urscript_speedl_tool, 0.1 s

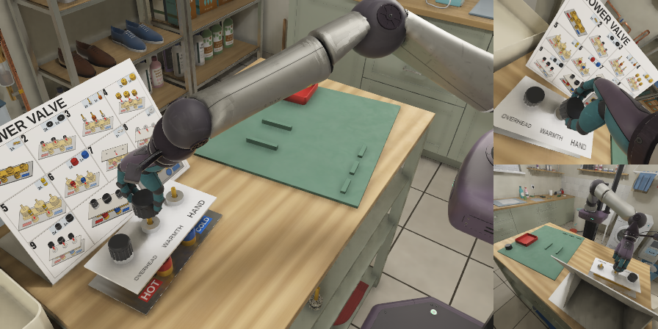R -195 579 588, 0 100 0, -86 0 51, 43, tips 15 17 124, 23 75 125, 5 75 125, -10 43 56, -22 41 51. Base. Camera 1577, 0 64 77, 100 0 0

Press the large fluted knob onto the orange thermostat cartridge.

speedl(in_tool([0.006, -0.002, 0.059, 0.00, 0.00, 0.00]), a=5)
rq_move(180)
set_thumb([0.000, 0.000, 0.000])
set_index([0.000, 0.000, 0.000])
set_middle([0.000, 0.000, 0.000])
set_ring([0.000, 0.000, 0.000])
set_little([0.000, 0.000, 0.000])
set_base([0.000, 0.000, 0.00])
